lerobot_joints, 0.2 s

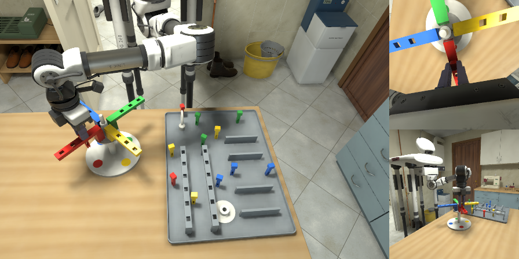R joints -27 106 84 100 74 93 -29, 693 -209 186, 1 1 -100, 72 70 1, 14. Torso joints 658. Base. Camera 1158 36 761, -62 11 -78, 10 99 5
{"j1.pos": -27.0, "j2.pos": 106.1, "j3.pos": 84.3, "j4.pos": 100.1, "j5.pos": 73.6, "j6.pos": 93.0, "j7.pos": -28.6, "grip.pos": 12, "t1.pos": 658.3, "forward.pos": 0.0, "left.pos": 0.0, "turn_left.pos": 0.0}

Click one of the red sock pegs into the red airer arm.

{"j1.pos": -27.1, "j2.pos": 105.8, "j3.pos": 84.8, "j4.pos": 100.1, "j5.pos": 73.6, "j6.pos": 92.9, "j7.pos": -28.5, "grip.pos": 0, "t1.pos": 657.2, "forward.pos": 0.0, "left.pos": 0.1, "turn_left.pos": 0.0}
